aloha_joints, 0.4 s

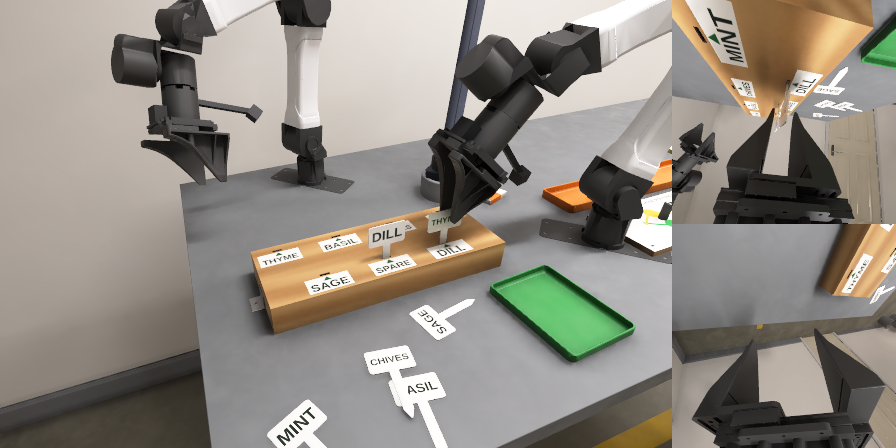R joints -19 -7 113 55 68 2, 338 -327 975, 40 25 -88, 22 91 36, 75. L joints 54 -23 135 26 99 10, 248 71 951, 52 -44 -74, 65 76 1, 24. Camera 801 178 1273, -74 -42 -53, -47 88 -4
[0.951, -0.403, 2.358, 0.459, 1.736, 0.171, 0.33, -0.329, -0.126, 1.971, 0.967, 1.192, 0.037, 1.00]

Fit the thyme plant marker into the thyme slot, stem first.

[0.945, -0.384, 2.368, 0.420, 1.731, 0.169, 0.23, -0.329, -0.126, 1.971, 0.967, 1.192, 0.037, 1.00]
